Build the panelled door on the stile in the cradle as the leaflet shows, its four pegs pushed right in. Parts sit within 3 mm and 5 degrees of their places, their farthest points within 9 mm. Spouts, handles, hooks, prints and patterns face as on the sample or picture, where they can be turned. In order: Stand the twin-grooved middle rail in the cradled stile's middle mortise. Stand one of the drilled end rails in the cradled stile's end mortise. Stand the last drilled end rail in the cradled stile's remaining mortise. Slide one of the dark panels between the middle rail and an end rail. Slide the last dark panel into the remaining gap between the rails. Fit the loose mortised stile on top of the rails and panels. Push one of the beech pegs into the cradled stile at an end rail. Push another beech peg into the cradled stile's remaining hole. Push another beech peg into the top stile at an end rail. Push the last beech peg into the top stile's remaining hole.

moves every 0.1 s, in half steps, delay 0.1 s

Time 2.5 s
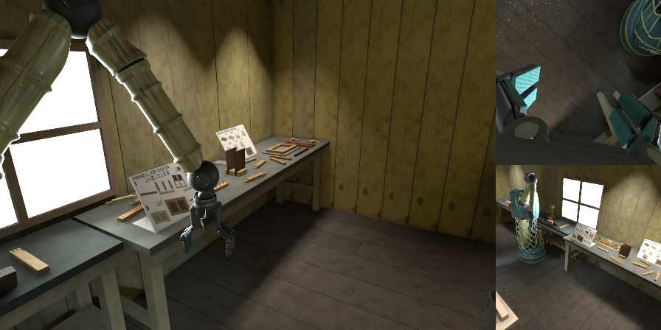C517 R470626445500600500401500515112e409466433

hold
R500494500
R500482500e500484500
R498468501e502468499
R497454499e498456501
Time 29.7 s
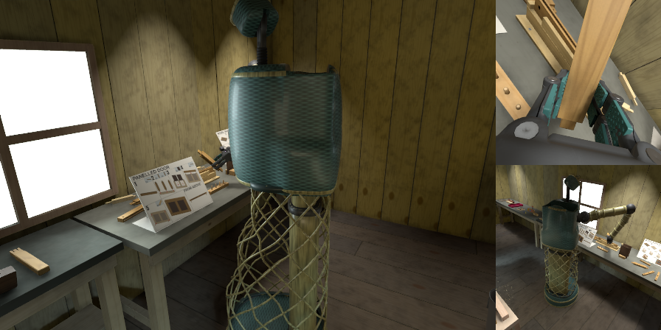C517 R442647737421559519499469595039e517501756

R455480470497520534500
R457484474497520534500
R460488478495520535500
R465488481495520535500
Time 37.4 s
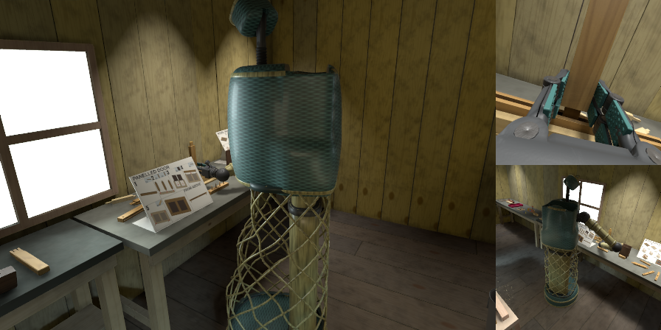C517 R410652737416491554554497584039e561604738

hold
R503500502502502497500
R499498497501500498510
R501498496500500500500
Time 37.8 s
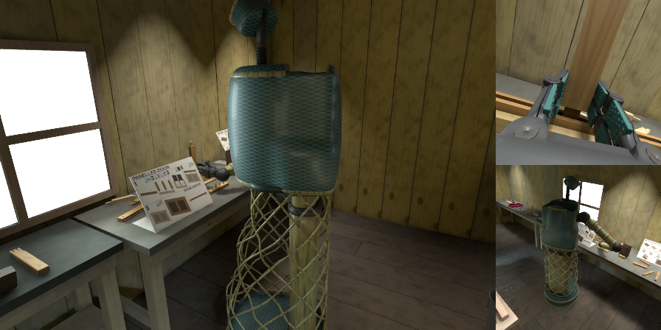C517 R410652737416491554554497584040e561604738

hold
R498500496
R497498498
R498492499497500498500
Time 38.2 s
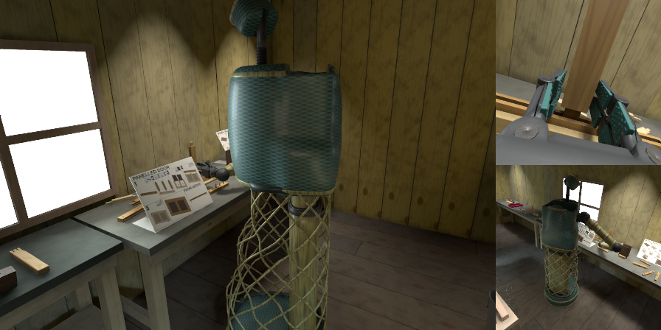C517 R409652736416491554554497584050e561604738

R499484497495500497500
R499476497494502494500
R501472498493502493500
R501476498492502494500
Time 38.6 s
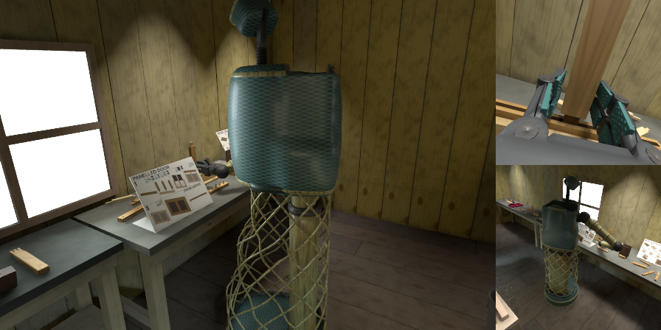C517 R409648736416496555555498584050e561601739

R499482497493502496500
R499488497
hold
hold
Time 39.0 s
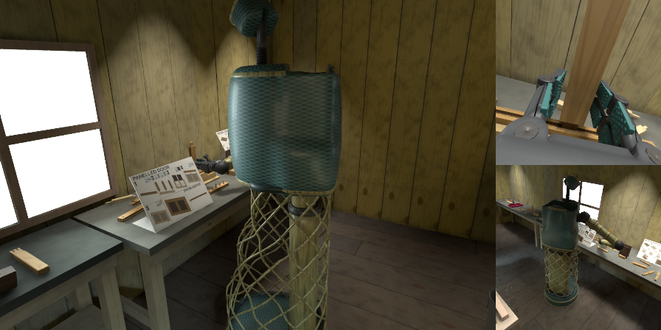C517 R409645736417501555555500583050e561596742

R500500500500500500480
hold
hold
hold
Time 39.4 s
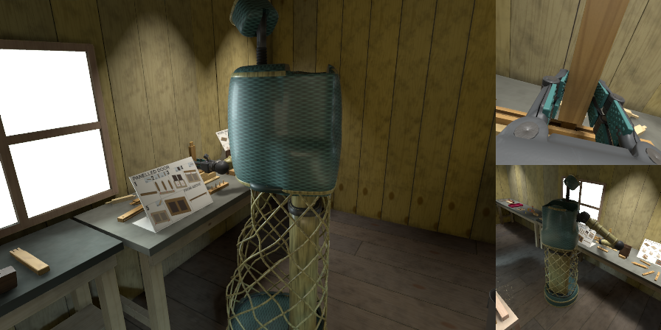C517 R410645736417501556556499583040e561596742

hold
hold
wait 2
R499506494
R499514494
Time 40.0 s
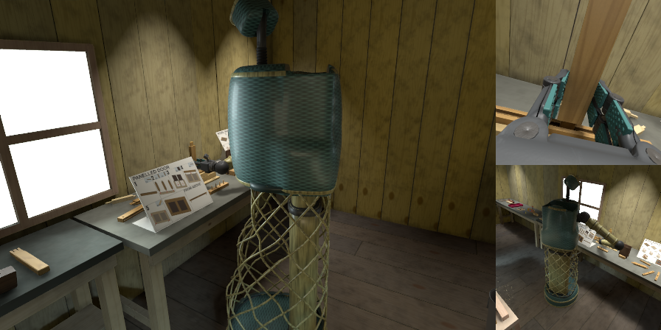C517 R410645736417501556556499583039e561596742

R499522494496498499500
R498532496
R498540496
R499544497
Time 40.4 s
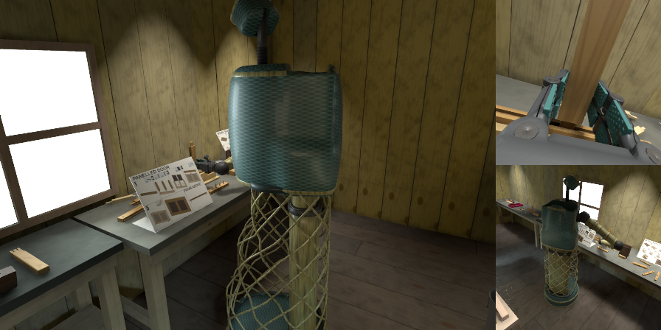C517 R409645736417499556556498583040e561598741

R501542496489498495500
R501538496
hold
R502526494
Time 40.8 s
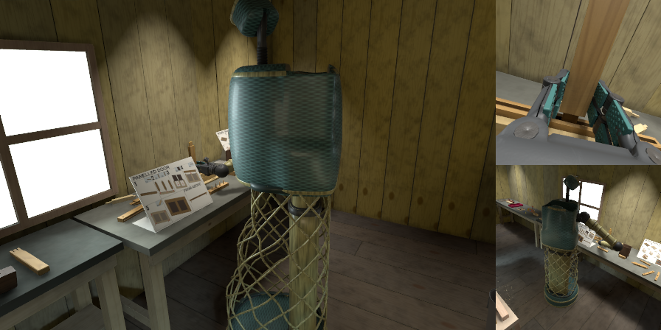C517 R409650736417499556556497583040e561601739

hold
R502522494
hold
R503522492
hold
R502524489491500499500
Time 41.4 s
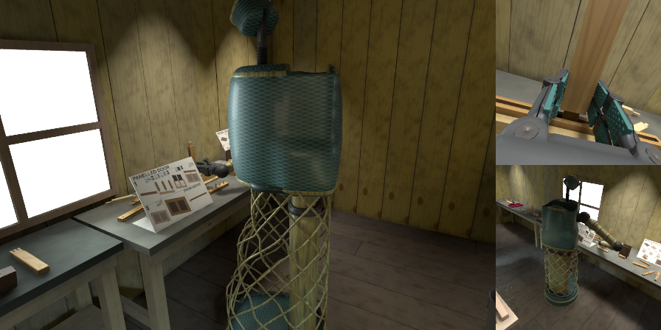C517 R409650736417500556556498583040e561601739

R503524488490500501500
R503526488
R503520488491498499500
hold
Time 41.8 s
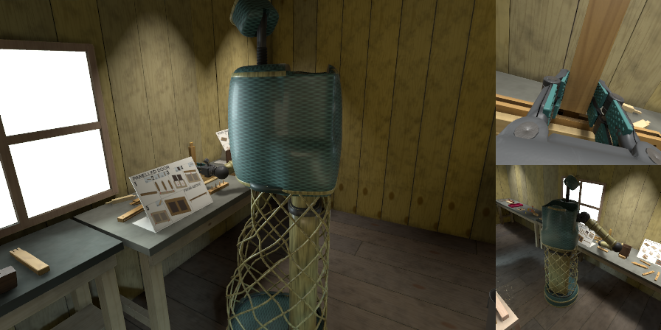C517 R409652736417499556556500583040e561603738

hold
hold
R504518491
R503522492495496497500
R503526495496498495500
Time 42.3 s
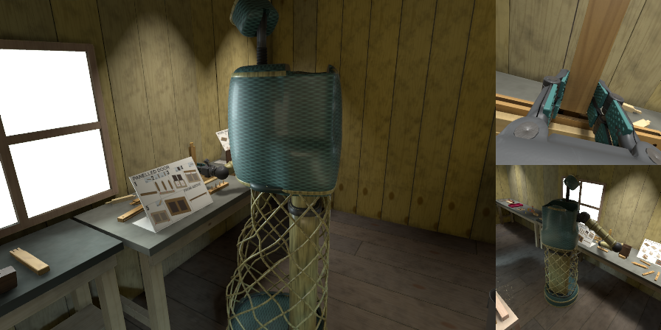C517 R410652736417498556556501583039e561604738

R503526495
R502526497496498495500
R502524497
R502526497
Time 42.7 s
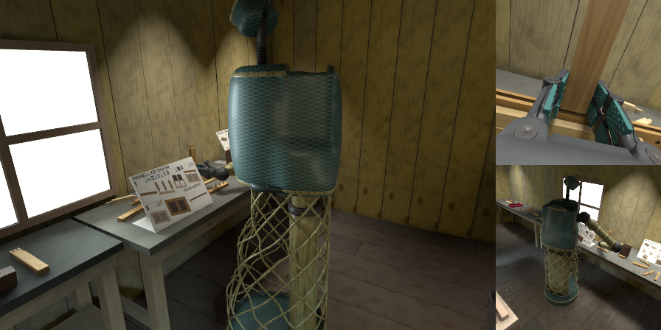C517 R409654736417498556556500583039e561605737

R502526497
R502522497
hold
hold
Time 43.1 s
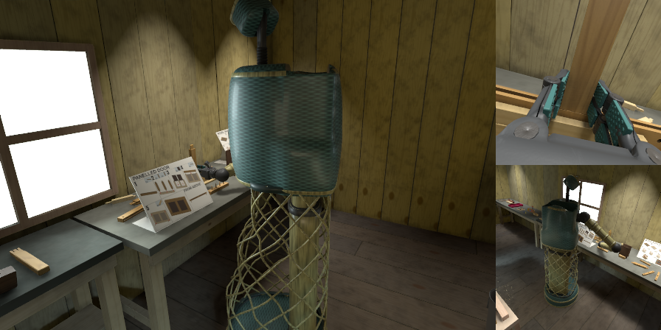C517 R410656736417498556556500583039e561606736

R501510498
R499502497496500495522
R499500497
hold
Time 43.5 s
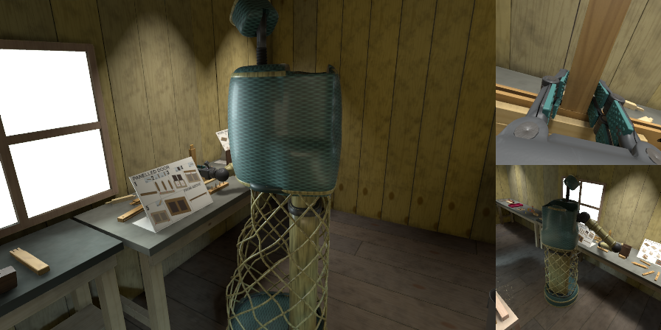C517 R409656736417500556556500583050e561605737

hold
hold
hold
hold
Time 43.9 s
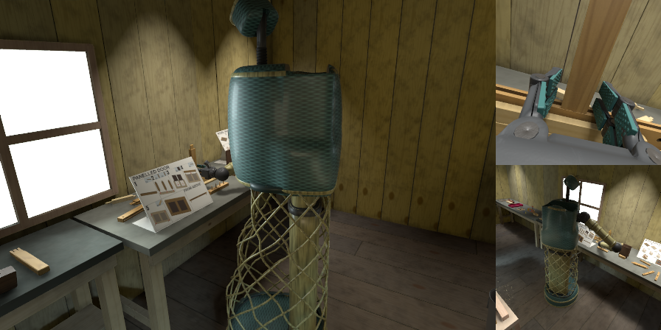C517 R409656736417501556556500583062e561604737

R500498500
hold
R500498500
hold
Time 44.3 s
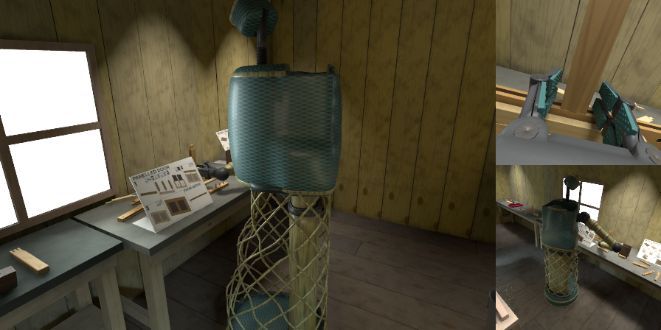C517 R409655736417501556556500583062e561604737

hold
hold
R514494490
R531486482
R551474486497506498500
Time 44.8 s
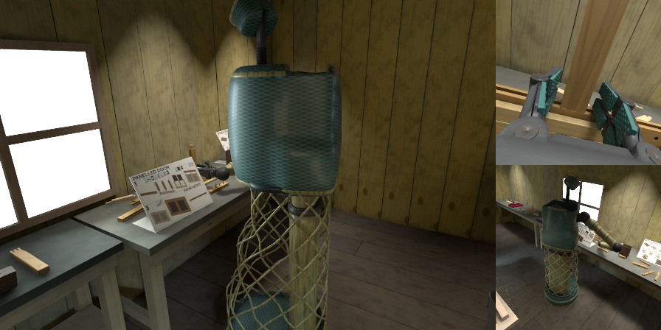C517 R412654735417501556556500583062e562603738

R566464499492512497500
R572458519487520494500e522420532
R570456535486524493500
R561458538484524494500
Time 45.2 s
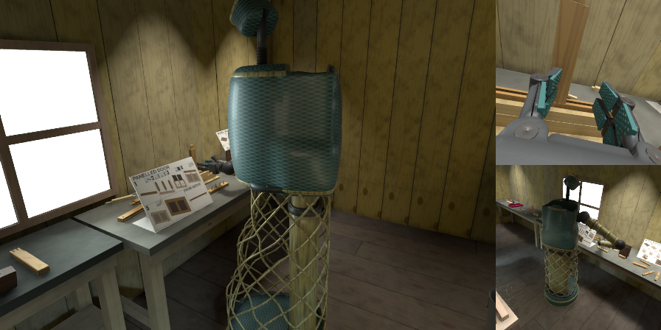C517 R426647736423508563564504577062e568590743

R553464533486522496500e496416531
R548470530489520495500e504436519
R546470528489520495500e537476491
R553466536486524496500e579510464
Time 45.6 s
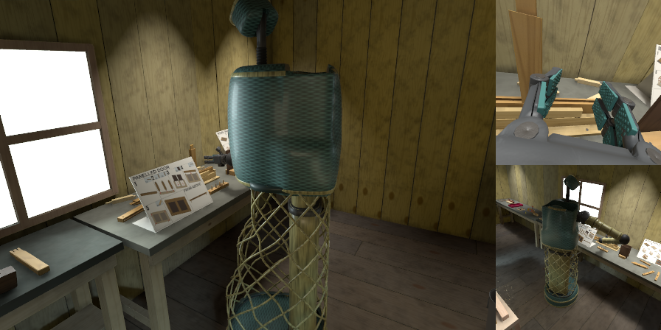C517 R437640743433518572574508567062e568571749

R565460543483526496500e591510455
R572458551481528497504e588498455
R575458557479530495500e583498452
R575460565478532497500
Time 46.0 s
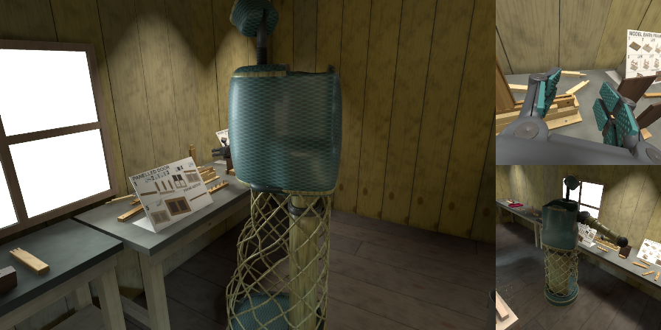C517 R451631753448531580586514550066e586571741

R574462569477532499500
R573468571476530500500
R571474574476530500500
R567480579474530499500
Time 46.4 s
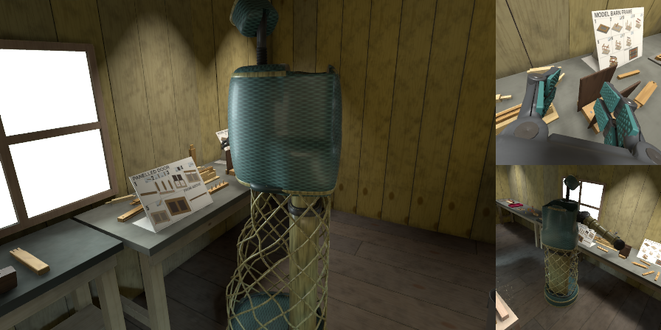C517 R467624768467547582594520526066e602572730

R564486584473528501500
R562494587472526503500
R561500589471524504500
R560508591469522503500
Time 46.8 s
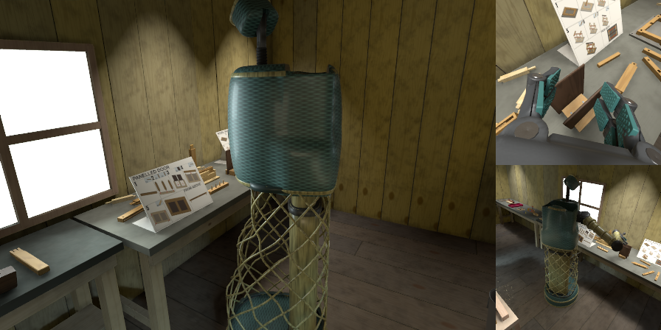C517 R481622787482564575597524502066e609572724

R559516592468520505500
R557524591466518504500
R554532589466516504500
R553538586466514504500
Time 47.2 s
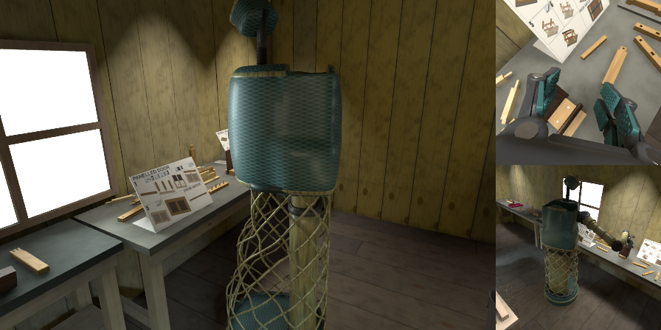C517 R494626807489580559595526482066e610572723

R552544583464512503500
R553548579463510502500
R554554574463508502500
R554558570463506502500
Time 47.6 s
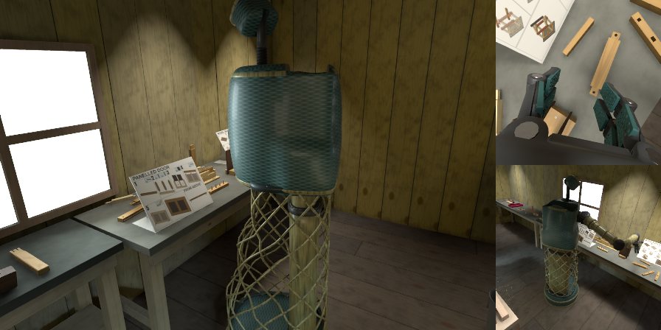C517 R506637825491593535592521468066e604571728

R554560563463504502500
R553560557464502500500
R553560550465500498500
R549552542469500499500
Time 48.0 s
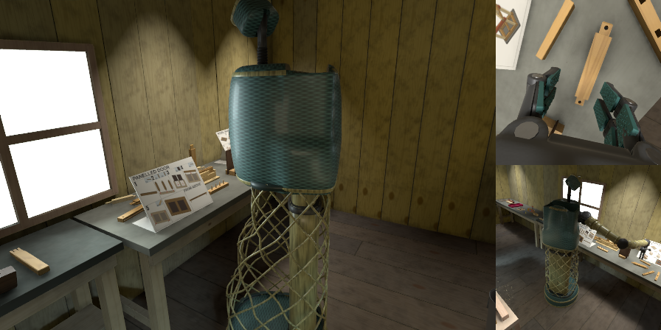C517 R518652841491599506591511461066e593571737

R540542530474500499500
R532532517479500498500e389484561
R527518506483500496500e379484558
R522506496488500497500e371502553
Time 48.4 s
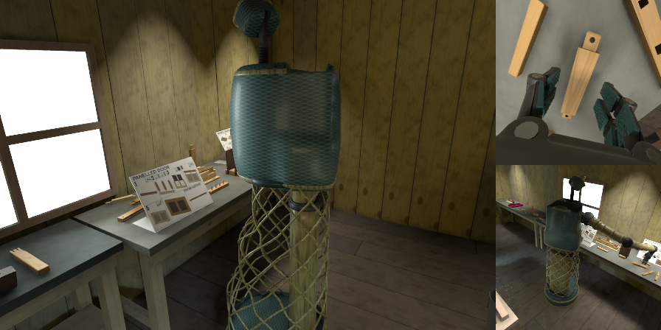C517 R527665852492599485592502460066e580568745

R499466497498502506500e381516545
hold
R517408461
hold
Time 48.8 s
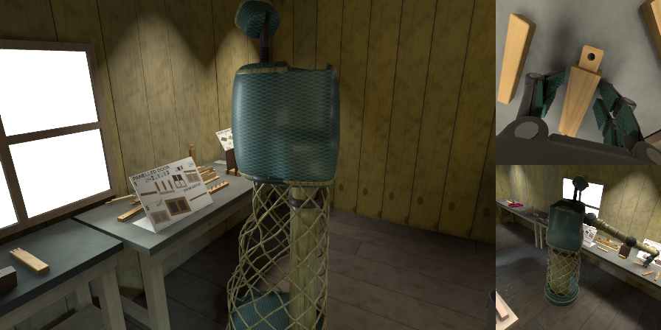C517 R524677859490597478590499456064e568565751

R417314480519492522500e419474530
R408308479
R452338460
R480366448
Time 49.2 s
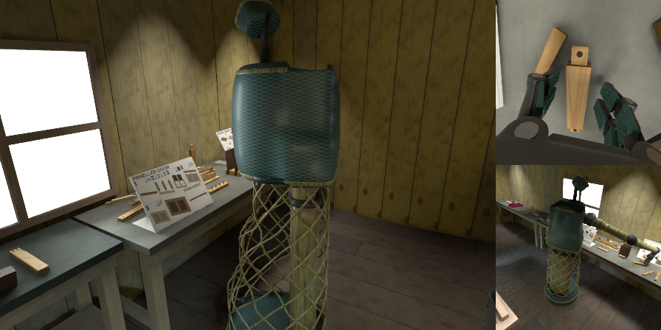C517 R519672861491598483590501457066e565562753

R463358454
R447362460506494523500
R432352464509490523500e443498520
R426332467514488522500
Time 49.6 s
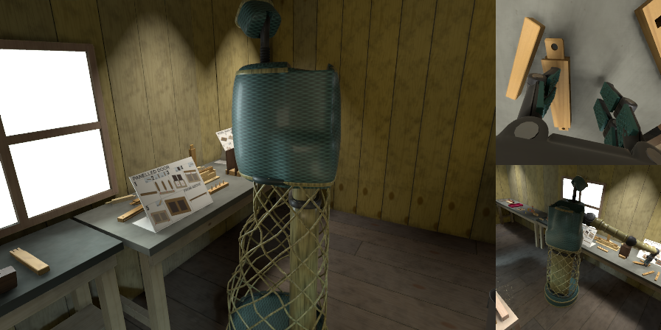C517 R523672859491598482590500457066e569564751

R432320457517484521500
R399296461522476522500e461482519
R350278469526470522500e439478529
R307272472528466526500e421470546
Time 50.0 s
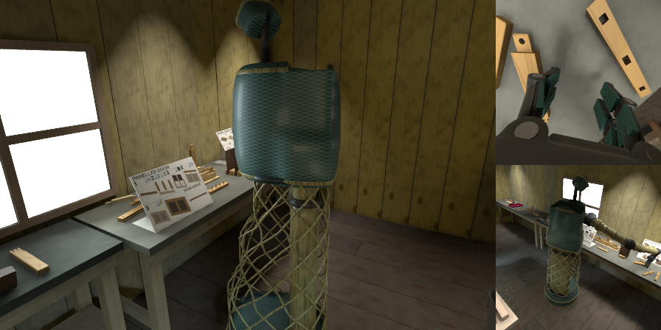C517 R539664855496599483590496457066e584565743

R288282464527462528500
R278298450524458528500
R287316434518456527500
R311344416512456522500
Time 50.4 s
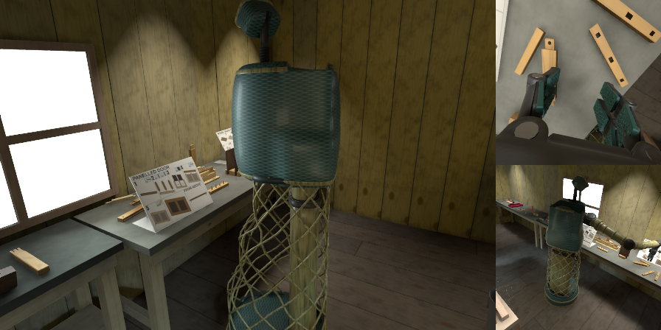C517 R535637856497600496594502466066e594562739

R333370405508456517500
R351388395505454511500e430482547
R370408389503454507500e437470547
R382420385499456504500
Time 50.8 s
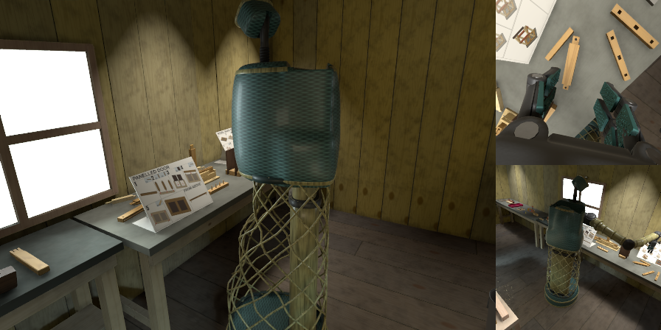C517 R525614849492600501597508478066e598561736

R389422385499456504500
R394420385499456504500
R399420384499458504500
R405422383498460503500
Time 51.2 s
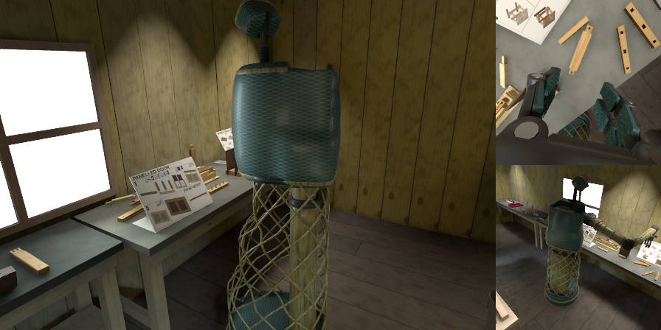C517 R519600837491600500599509493066e601559734

R409428381499460502500
R410434382501460503500
R413440382501460503500
R417446384500462500500
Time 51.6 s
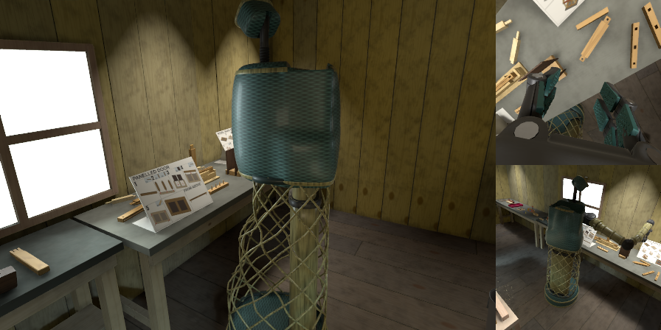C517 R511587821490599498599510511066e602559733

R417456384500464500500
R419462388499464502500
R424470391499466502500
R426476395497468501500e469488525
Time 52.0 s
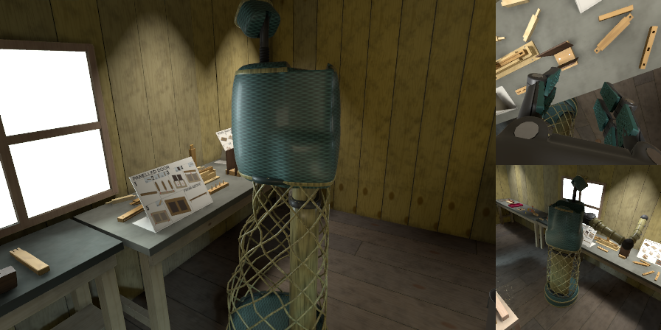C517 R501579802491600497595510530066e601559734

R428482399497470501500
R432484404497472501500
R435486411496474502500
R438488417496476502500
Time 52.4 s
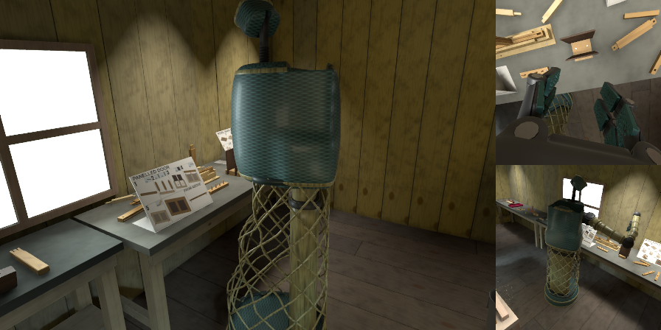C517 R490576782492600496588509548066e598558736

R440490421496476502500
R441490422497476501500
R446490426496478499500
R448490427496478499500
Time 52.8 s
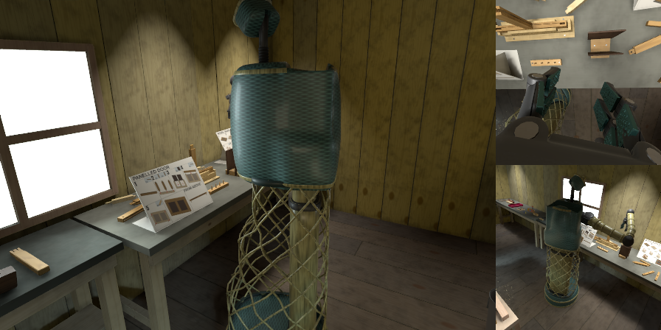C517 R479573764493600495578509562066e592557740

R450492428497478501500
R451494429497478501500
R453494430497478501500
R454494433497478501500
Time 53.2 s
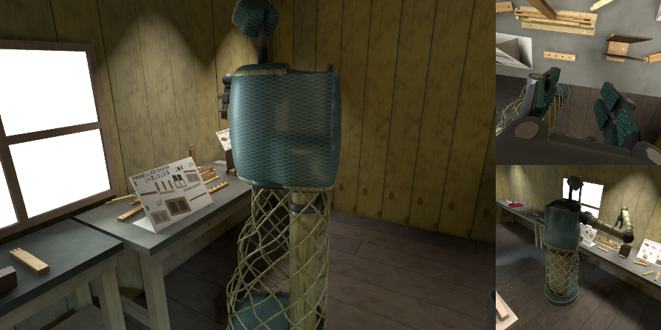C517 R468570746494600493567509574066e584554746

R457496435497478501500
R460496437497480501500
R469498453497484501500
R480500469497488501500
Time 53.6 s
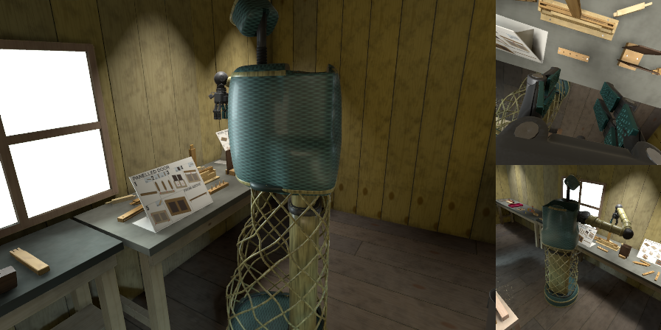C517 R459568729496600492555509583066e574551751

R491504489497492501500
R497504501
R500500500499500502500
R500496493
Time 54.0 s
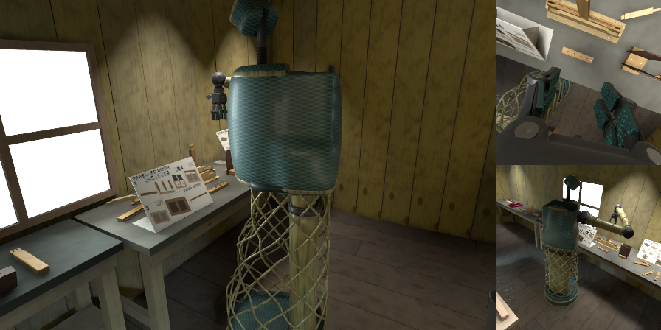C517 R457569728496599490551510585066e571549752

hold
hold
R498496489
R497498486
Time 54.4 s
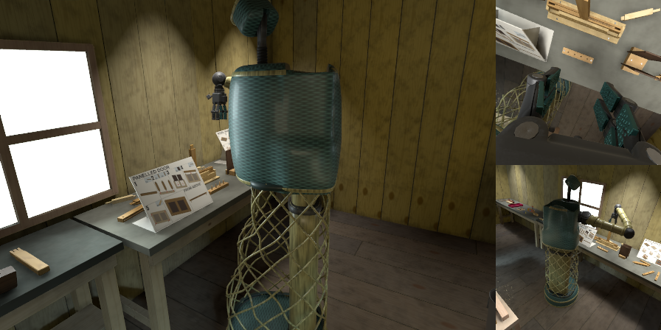C517 R457568727495599490551511585066e570549752

R497498486
R498498489
hold
hold
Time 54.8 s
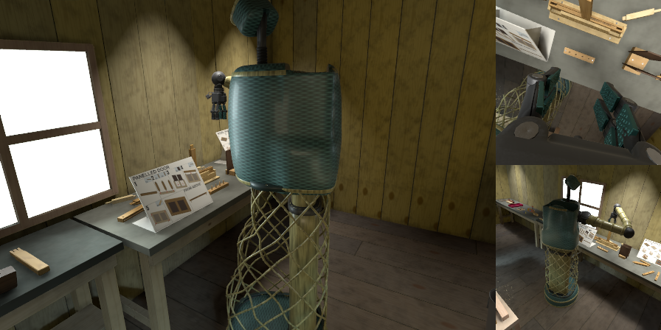C517 R456568725495599491551510585066e570549753

hold
hold
R487512501498498499500
R471522493499494497500
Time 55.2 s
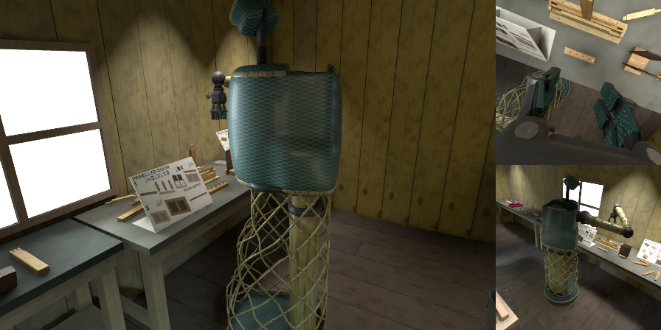C517 R456568725496599491551510585066e571549752

R450532478502488497500
R434542465503482495500
R424550456502478494500
R416552453502478494500
